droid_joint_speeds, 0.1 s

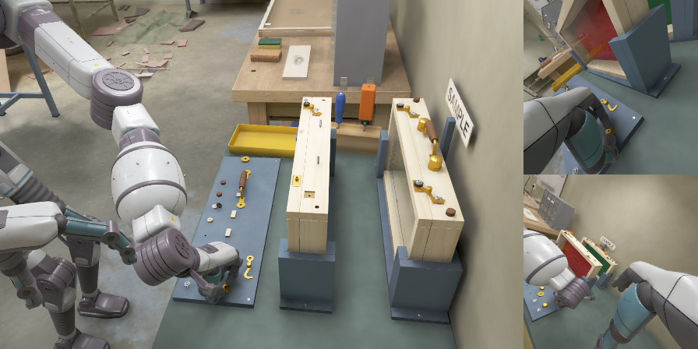R joints 74 99 -54 111 118 -34 -29, 620 -516 347, 25 15 -96, 84 46 29, 119, tips 21 -14 152, 30 130 154, 6 130 155. L joints 89 -24 -93 37 43 -101 132, 730 -280 3, 0 0 -100, -37 -93 0, 3, tips 24 -42 133, 27 -75 135, 9 -55 93. Torso joints 472. Base. Camera 952 -829 783, -16 77 -62, 99 15 -6

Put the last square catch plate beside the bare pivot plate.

[0.00, 0.00, 0.00, 0.01, 0.00, 0.00, 0.00, 0.00, 0.000, 0.000, 0.000, 0.000, 0.000, 0.000, 0.000, 0.000, 0.000, 0.01, 0.03, 0.00, 0.04, 0.00, -0.01, 0.01, 1.00, 0.000, -0.020, 0.000, 0.000, 0.030, 0.000, 0.000, 0.000, 0.000, 0.000, 0.000, 0.000, 0.00]
